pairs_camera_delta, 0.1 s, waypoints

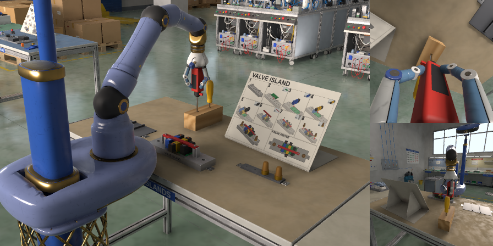R 55 -166 1886, 1 90 43, -69 -31 66, 37, tips 0 -23 144, 22 15 145, -29 10 146. Base. Camera 716, 0 -93 -36

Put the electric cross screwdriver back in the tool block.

position x=+0 y=+0 z=+0 rotation rx=+0.4 ry=+0.0 rz=-0.1 grip=-15 thumb thumb_x=+0 thumb_y=+20 thumb_z=-10 index index_x=-30 index_y=-15 index_z=-19 middle middle_x=+37 middle_y=-14 middle_z=-21 | base forward=+0 left=+0 turn_left=+0.0
